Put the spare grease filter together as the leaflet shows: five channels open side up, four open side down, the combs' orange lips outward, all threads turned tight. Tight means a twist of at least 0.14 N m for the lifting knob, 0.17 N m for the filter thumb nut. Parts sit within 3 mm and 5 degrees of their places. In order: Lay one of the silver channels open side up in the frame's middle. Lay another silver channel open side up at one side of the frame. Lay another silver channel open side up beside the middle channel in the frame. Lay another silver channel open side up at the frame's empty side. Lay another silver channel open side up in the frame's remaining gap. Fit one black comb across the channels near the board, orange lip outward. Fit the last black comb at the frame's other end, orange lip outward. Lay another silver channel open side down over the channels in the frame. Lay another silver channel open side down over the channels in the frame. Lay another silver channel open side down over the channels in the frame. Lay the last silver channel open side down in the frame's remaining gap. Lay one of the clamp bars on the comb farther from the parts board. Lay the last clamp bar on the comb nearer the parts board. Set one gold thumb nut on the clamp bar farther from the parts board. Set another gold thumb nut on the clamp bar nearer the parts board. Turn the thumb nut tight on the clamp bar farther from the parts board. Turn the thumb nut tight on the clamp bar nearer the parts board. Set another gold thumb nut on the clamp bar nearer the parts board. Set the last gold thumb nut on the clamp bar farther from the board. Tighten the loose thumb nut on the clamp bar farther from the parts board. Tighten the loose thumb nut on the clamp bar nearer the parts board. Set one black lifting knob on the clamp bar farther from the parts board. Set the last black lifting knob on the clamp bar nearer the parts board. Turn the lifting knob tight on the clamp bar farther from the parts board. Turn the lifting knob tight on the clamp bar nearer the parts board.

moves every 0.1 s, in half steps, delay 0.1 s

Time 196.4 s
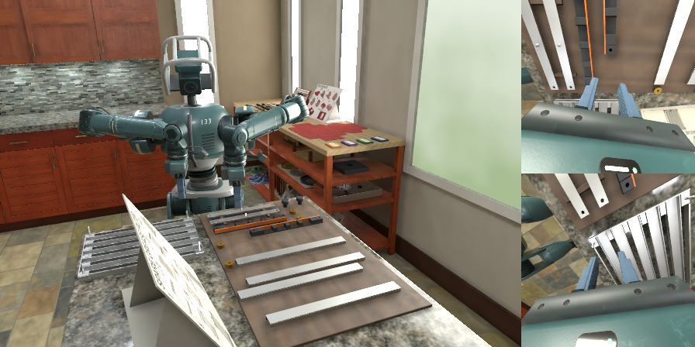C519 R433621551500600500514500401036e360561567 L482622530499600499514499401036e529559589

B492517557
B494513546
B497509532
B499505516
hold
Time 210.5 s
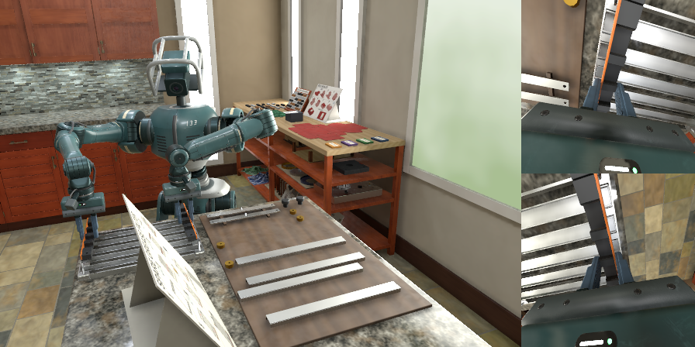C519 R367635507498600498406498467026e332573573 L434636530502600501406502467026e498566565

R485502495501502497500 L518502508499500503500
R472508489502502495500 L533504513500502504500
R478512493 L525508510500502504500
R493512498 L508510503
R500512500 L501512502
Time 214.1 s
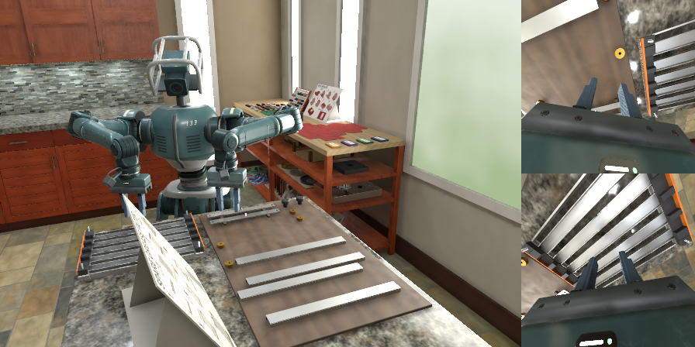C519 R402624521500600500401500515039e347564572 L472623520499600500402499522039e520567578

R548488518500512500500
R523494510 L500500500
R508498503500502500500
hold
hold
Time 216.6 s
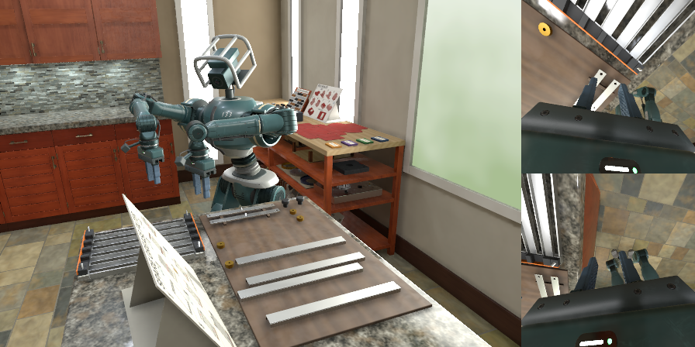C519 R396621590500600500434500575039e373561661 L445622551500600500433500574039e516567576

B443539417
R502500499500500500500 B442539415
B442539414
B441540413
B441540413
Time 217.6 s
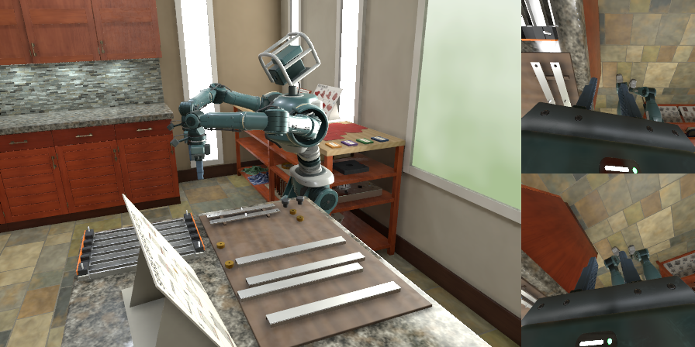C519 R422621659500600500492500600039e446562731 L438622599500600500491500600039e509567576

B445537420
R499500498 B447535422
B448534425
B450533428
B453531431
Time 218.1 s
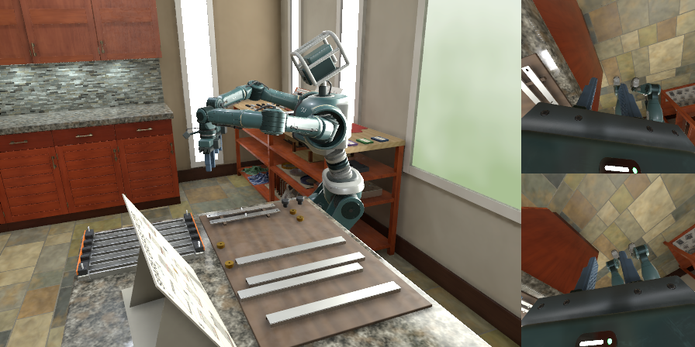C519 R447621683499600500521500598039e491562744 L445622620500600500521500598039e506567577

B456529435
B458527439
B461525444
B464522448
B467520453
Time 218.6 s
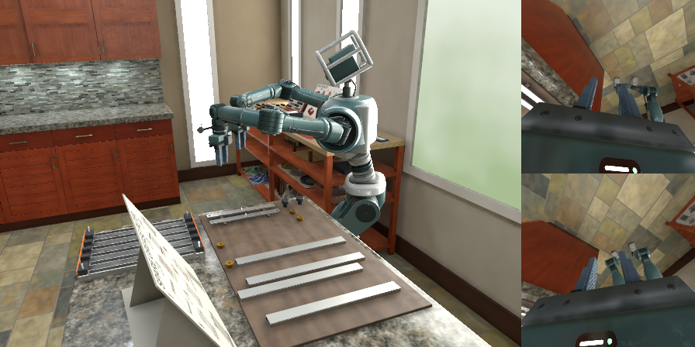C519 R472621695499600500544500590039e529562744 L455622635500600500543500590039e504567579

B470518458
B474516463
B478514468
B481511473
B485509479
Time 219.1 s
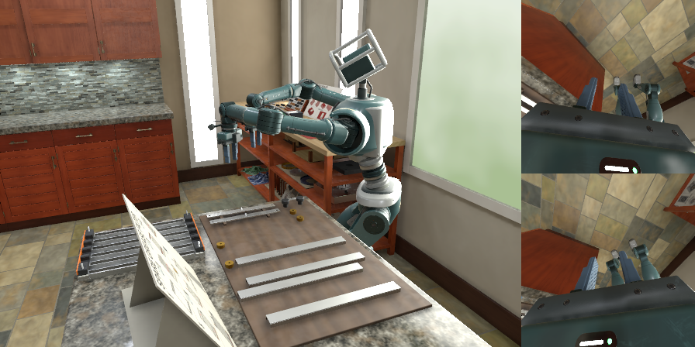C519 R489621700499600500557500582039e553562740 L463622643500600500557500582039e503567581

B489506485
B494504491
B497502497
B494503507
B485508521
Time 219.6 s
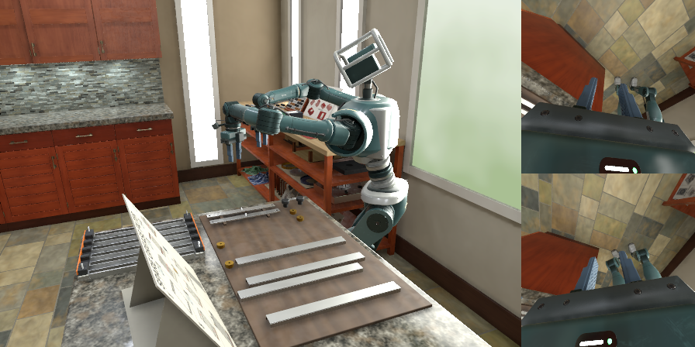C519 R495621701499600500561500579039e561562738 L466622646500600500561500579039e503567581

B474514536
B463520549
B455524559
B449527566
B446528572
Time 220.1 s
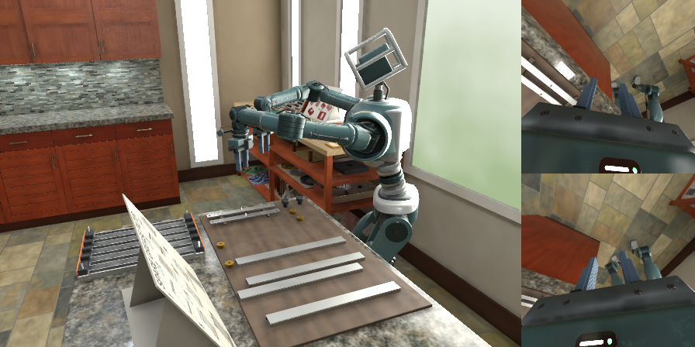C519 R499621670500600500549500587039e559562715 L478623611500600500549500587039e524567552

B445528573
B447526571
B451524565
B458522558
B466518547
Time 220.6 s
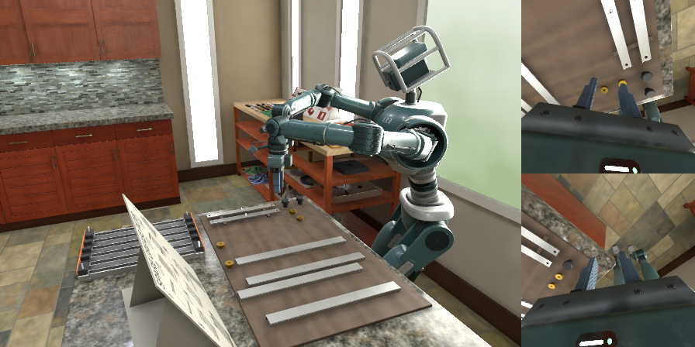C519 R518621615500600500525500597039e564562675 L513622552500600501524499597039e574568508

B476513533
B487508518
hold
hold
hold
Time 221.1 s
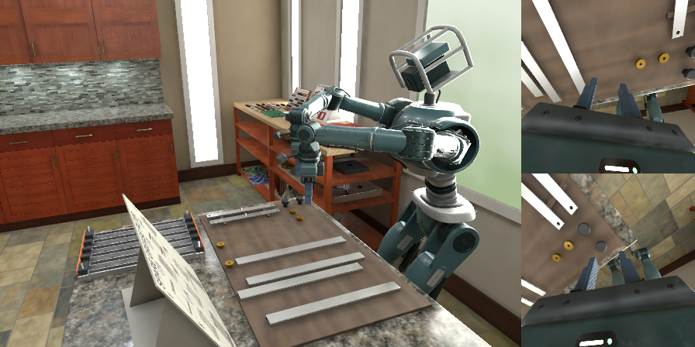C519 R530621594499600500514500599039e569561658 L532622532499600501513499599039e597568494

hold
hold
hold
hold
hold
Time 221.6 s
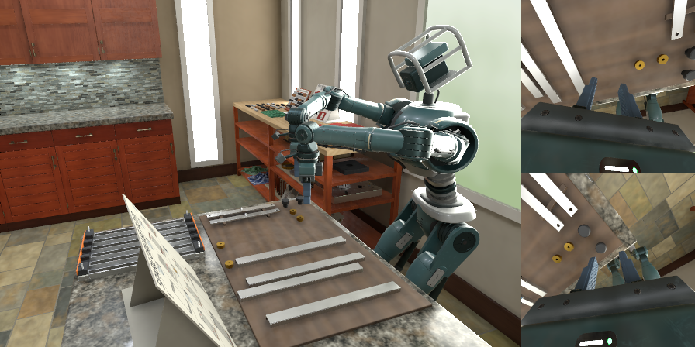C519 R529621595499600500514500599039e569562659 L531622532500600500514500599039e596567494

B503502507
B509507520
B516513535
B522518549
B526522560
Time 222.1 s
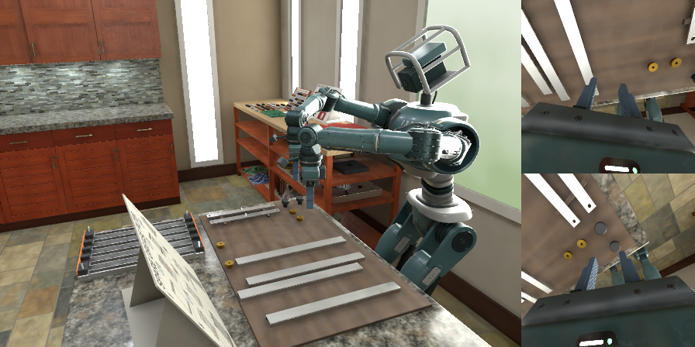C519 R526621582499600500507500600039e563562651 L533622520500600500506500600039e599567488

B530525567
B531527571
B531527573
B530526570
B528524564
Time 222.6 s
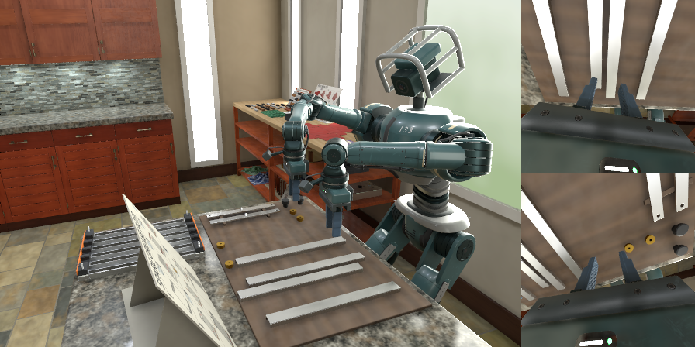C519 R522621534500600500481500598039e541562612 L545623475500600500481500598039e616567463

B524520555
B518515543
B512510528
B506505513
hold
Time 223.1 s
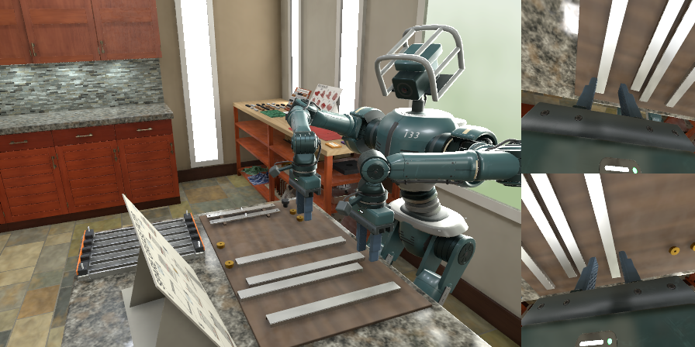C519 R527621503500600500465500594039e531562579 L558623449500600500465499594039e633568447

hold
hold
hold
hold
hold
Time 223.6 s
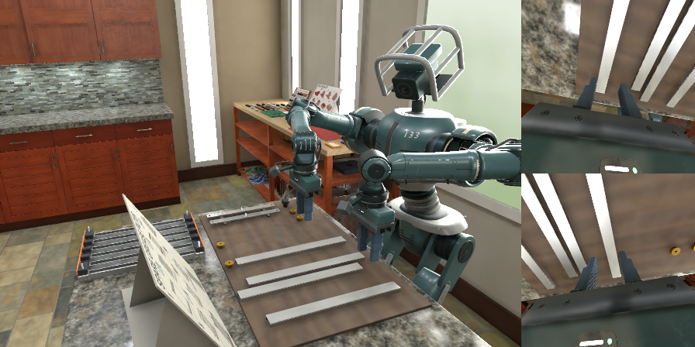C519 R527621504500600500465500594039e531562579 L558622449500600500465500594039e633567447

hold
R492512497500500500503 L485510493500502500503
R481528495500502500500 L466524483
R469546492 L443540475
R464556490 L430548469
R468562489 L430558469
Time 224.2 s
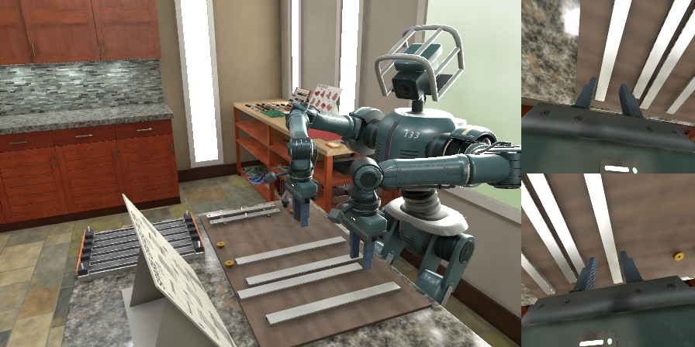C519 R523627502500600500466500594042e531565577 L552627446500600500466500594042e626570448

R476562492 L439562474
R488552496 L464558484
R496536500 L486546492
R500518500 L499526496
hold
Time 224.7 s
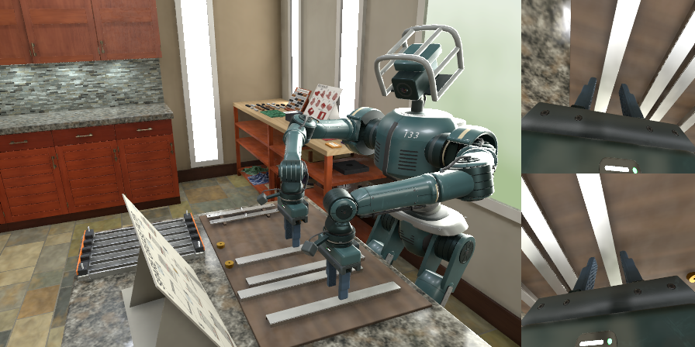C519 R517641501500600500466500594042e530574574 L539642440500600500466500594042e613578453

hold
hold
hold
R505508502 L501510504
R508520503 L502520506
R505528502 L503526503
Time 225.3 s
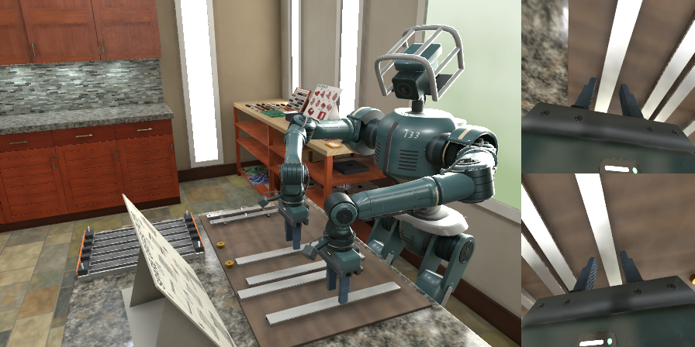C519 R518643501500600500466500594042e530575574 L540644441500600500466500594042e613579452

R500526500 L501526502
R500522500 L501524502
R500516500 L500516500
hold
L500502500
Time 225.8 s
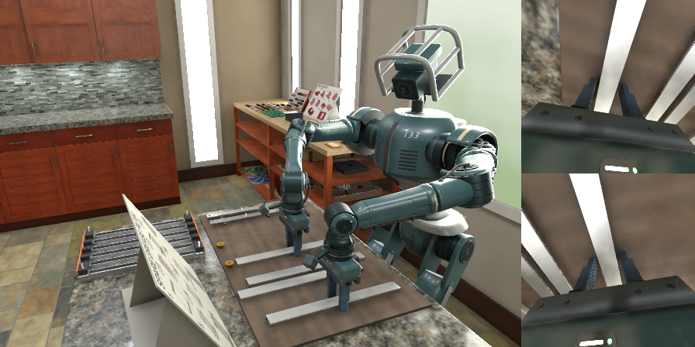C519 R518649501500600500466500594042e530578574 L540650441500600500466500594042e613581452

hold
hold
R500500500499500498460 L500500500500502500460
R500500500499500498460 L500500500500502500460
R500500500500500500460 L500500500500500500460
R500500500500500500467
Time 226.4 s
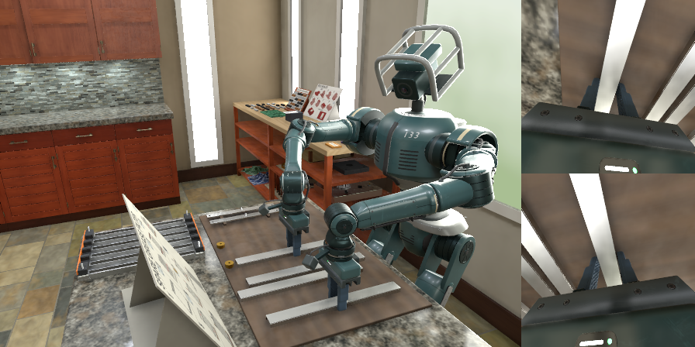C519 R518648501500600499466501594029e529578574 L540650441500600500466500594030e613581452

hold
hold
R500498500 L500498500
R500482500 L500484500
R501462502 L501468502
R501438515500508500500 L499448509500502500500
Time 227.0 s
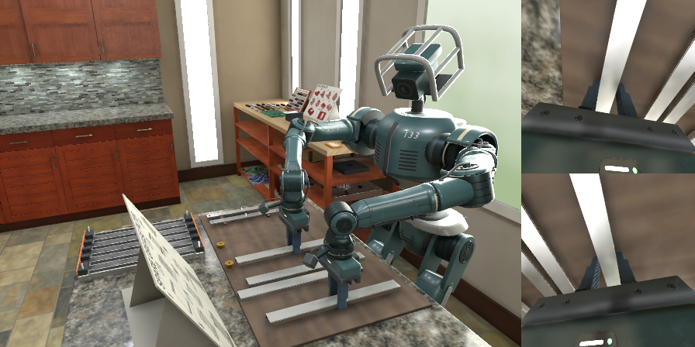C519 R518646501500600499466501594029e529577574 L540648441500600500466500594029e613581452

R503424531500520500500 L500436522500506500500
R505426554500538500500 L497438548500516500500e506462504
R511438573502554499500 L498448574500528500500
R510448582502560499500e485440579 L495460588500536500500
R511454579502558499500 L496466591500542500500
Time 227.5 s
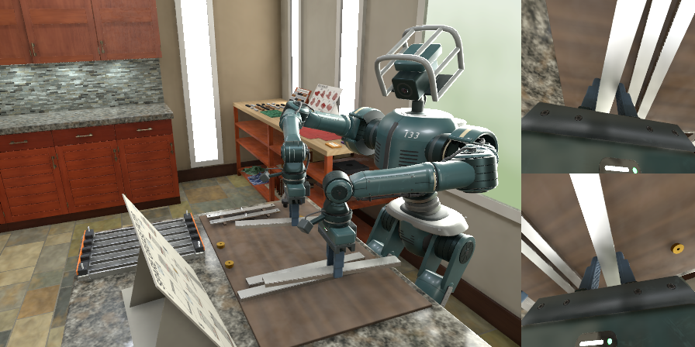C519 R520629514500600499498501600029e526564586 L539633453499600500481500598029e614573453

R510464565502544499500 L496468591500544500500
R507474547501526497500 L496470591500542500500
R501486525499512498500 L495472588502538499500
R499494509500504500500 L497474581502532499500
L498478563500522500500
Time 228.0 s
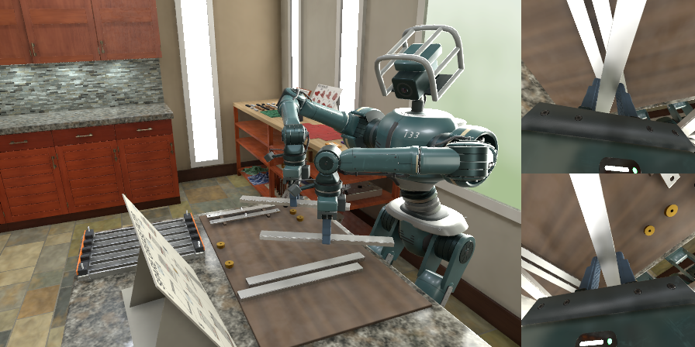C519 R522621527501600499526501597029e524555602 L538625477499600500519500598029e610568456

L497484544500512500500
L500492522
hold
hold
hold
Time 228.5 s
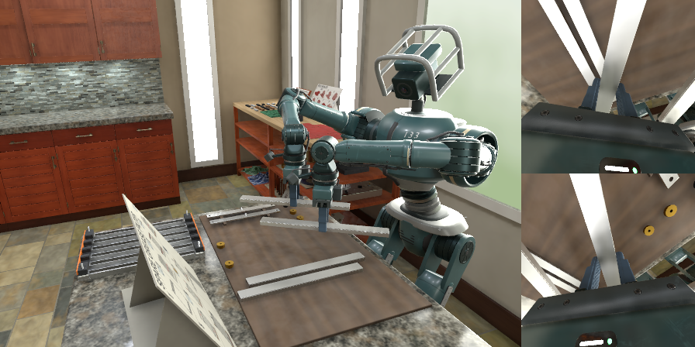C519 R522621527500600499526501597029e524555601 L537622485500600500526500596029e608566459

hold
B500498495
B499494487
B499490477
B499486468
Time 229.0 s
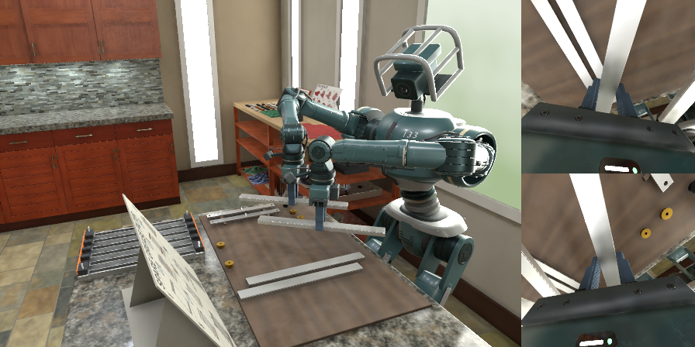C519 R520621531500600500528500596029e524555604 L535623489499600500529500596029e605566460

L499498503 B499482459
B498478451
R501500502 B497475443
B497472437
B497470431
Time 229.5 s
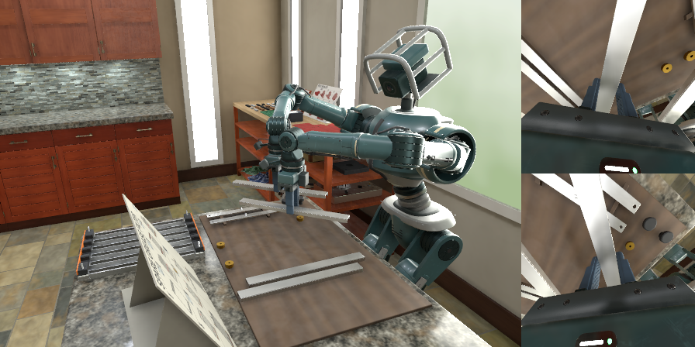C519 R509621562500600499545500589029e526555631 L516622518500600500545500589029e583566475

B496468427
B495466423
B495465420
B496464418
B496464418
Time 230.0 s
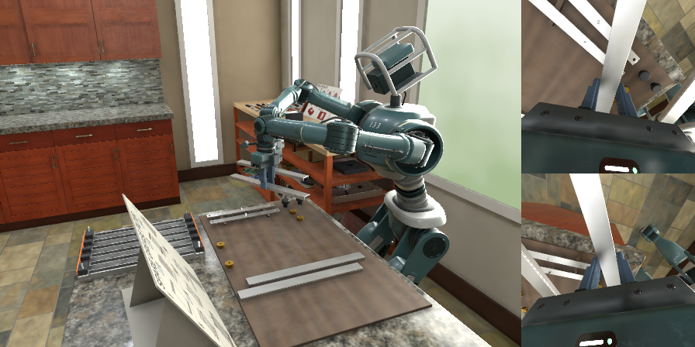C519 R505621615500600499568501573029e540555675 L499622570500600500569500573029e551566510

B495464419
B495465420
B496467423
B496469427
B497470432
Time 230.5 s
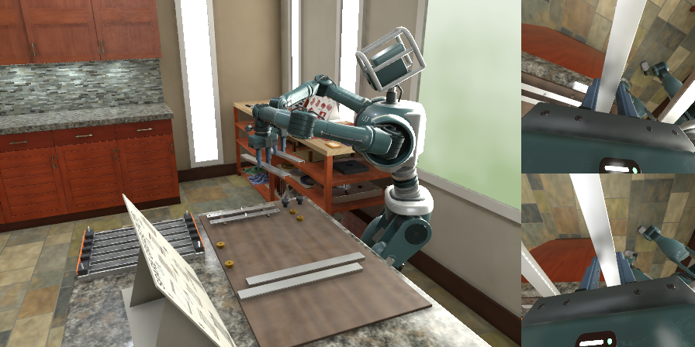C519 R516621668500600499587501550029e567555716 L497622628500600500587500549029e529566555

B497473438
B497476445
B498479453
B499483461
B499487469
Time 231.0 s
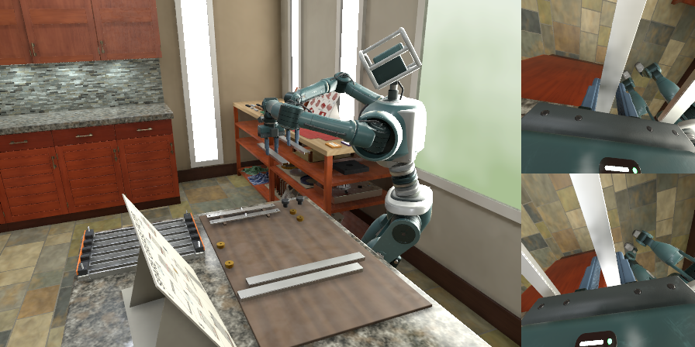C519 R533621703499600499595501530029e595555740 L507622667500600500595500530029e522566592

B499491479
B500495488
B501498498
B505498506
B512495514
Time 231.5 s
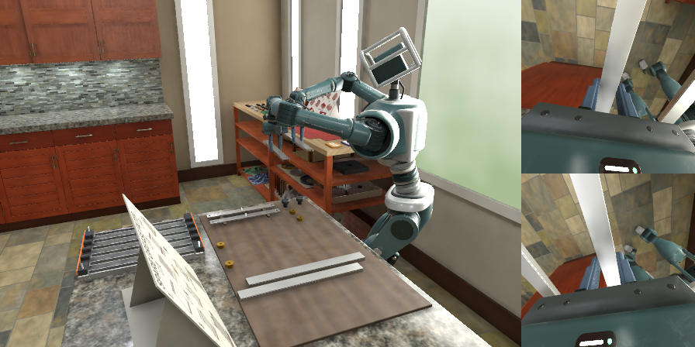C519 R538621711500600499597501525029e604555746 L510622677500600500597500525029e522566603

B519492522
B526489530
B532486537
B538484543
B543483550
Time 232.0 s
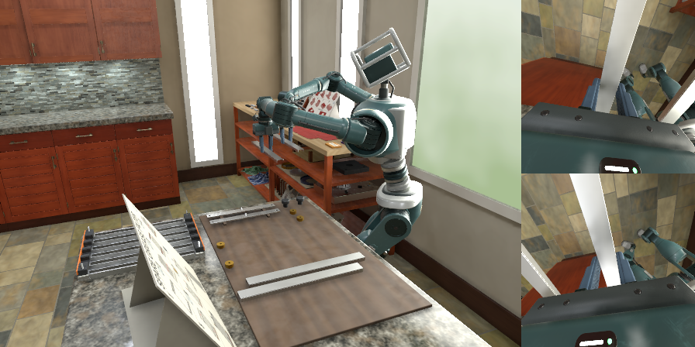C519 R522621711500600500594501535029e587555752 L498622674500600501594500535029e518566602

B549481556
B553480561
B557479566
B561478570
B564476573
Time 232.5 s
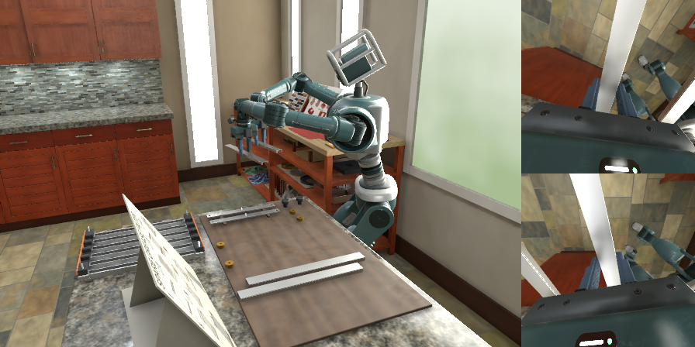C519 R489621707500600499583501555029e545555761 L473622665500600500583500555029e509566599

B566475576
B567475578
B568476578
B568476578
B568475577
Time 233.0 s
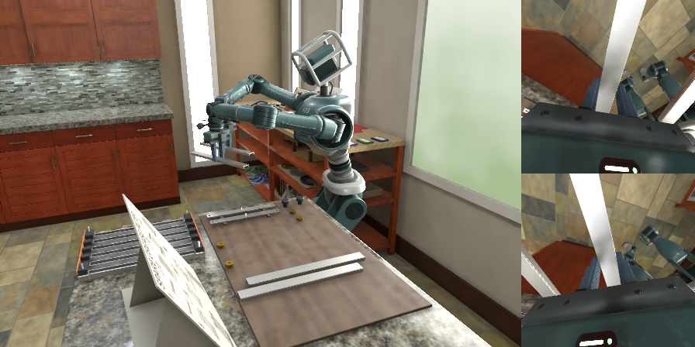C519 R449621689500600499564500577029e488555757 L446622645500600500564500577029e499566592

L500500500 B566475576
B564476574
B561478571
B558479567
B554480562
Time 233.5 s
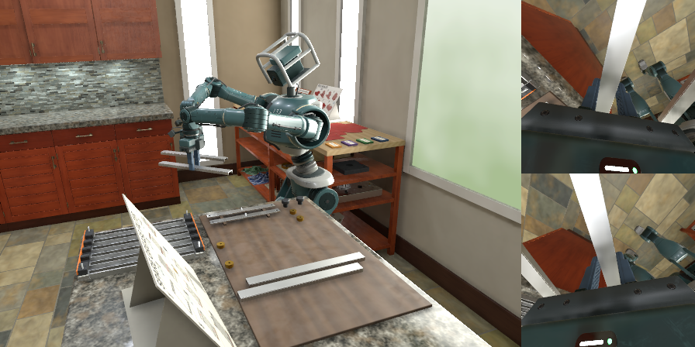C519 R416621663500600499540500591029e435555738 L425623619500600500541500591029e491566583

B550481557
B544482551
B539484545
B533486538
B527489531
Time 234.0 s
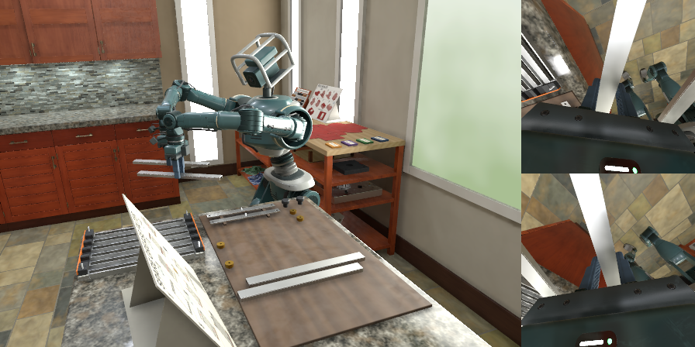C519 R398621639500600500522500598029e400555715 L416623598500600500522500598029e488566575

B520492524
B513494516
B506497508
hold
hold
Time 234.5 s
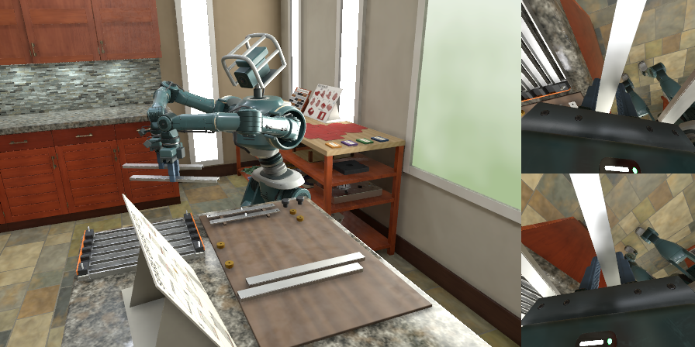C519 R394621630500600500515500599029e388555705 L414623591500600500516500599029e487566572

hold
hold
hold
B503499504
B512495514
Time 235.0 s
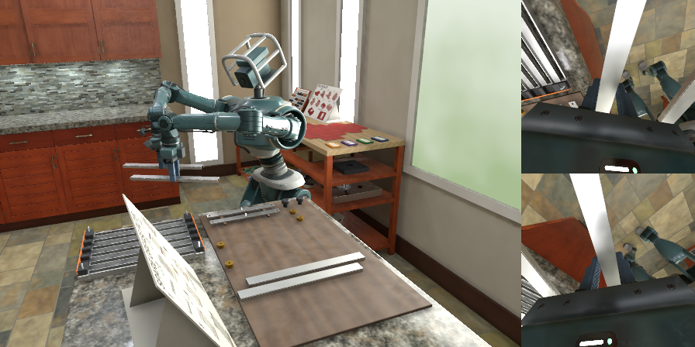C519 R394621630500600499515501599029e388555705 L414622591500600500516500599029e487566572

B524490528
B536485541
B545481552
B552479560
B557477566
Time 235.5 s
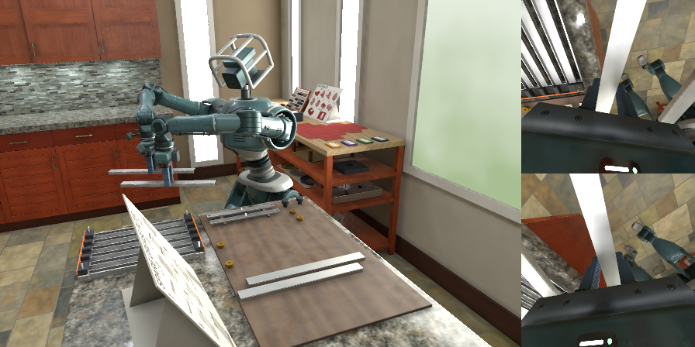C519 R386621612500600499501501600029e373555688 L411622575499600500502500600029e486566567

B560477569
B560477569
B557478565
B551480559
B542483550
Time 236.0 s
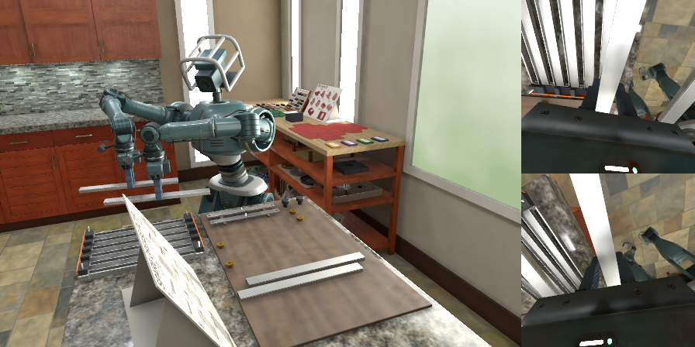C519 R377622575501600500477500597029e345555645 L410623545500600500477500597029e485566557

B532487539
B522491526
B510496512
hold
hold
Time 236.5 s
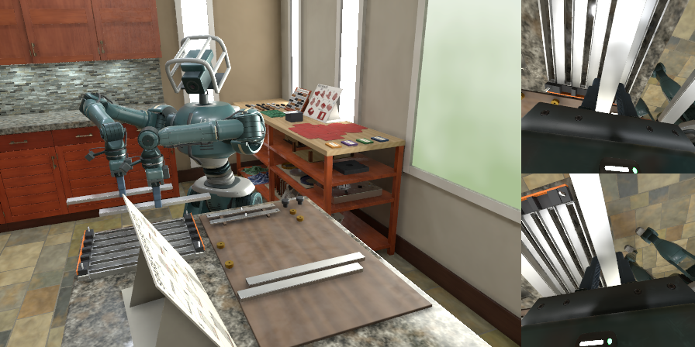C519 R376622558501600500466500594029e336555621 L413623533500600500467500594029e486566552

hold
hold
hold
hold
L491506482499500503500
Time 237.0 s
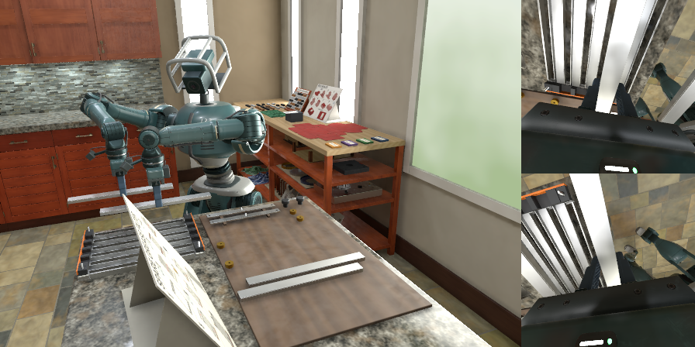C519 R377621559501600500467501594029e336555622 L413622534500600500467500594029e486566552

L478514459
L465524436
L457532422
L458546424499500503500
L465556436
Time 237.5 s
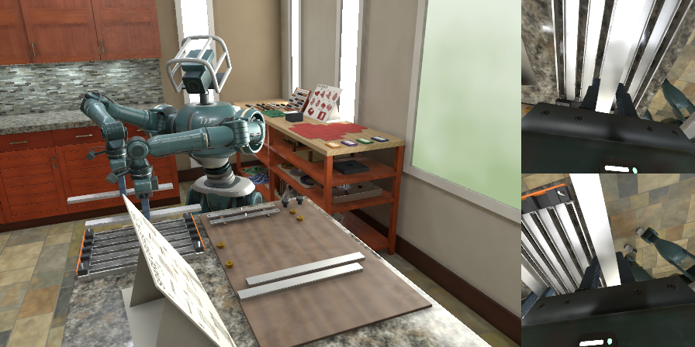C519 R377621559501600500467501594029e336555622 L406628519499600500467499594029e476571551

L481558460
L494548485
L499528498
hold
L500500500
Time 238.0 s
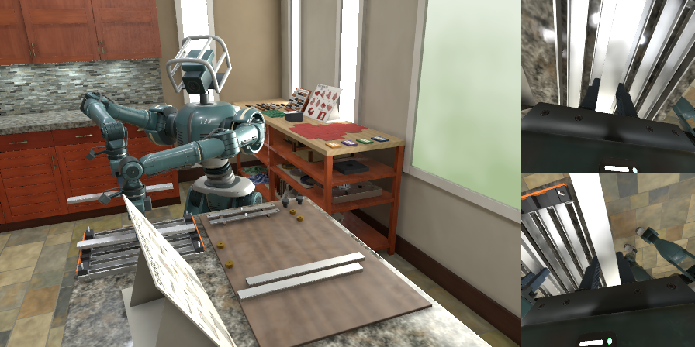C519 R377621559501600500467501594029e336555622 L402640512498600499467500594029e467579552

hold
hold
L503504503499500503500
L506510504
L506516504499500503500
L503516501
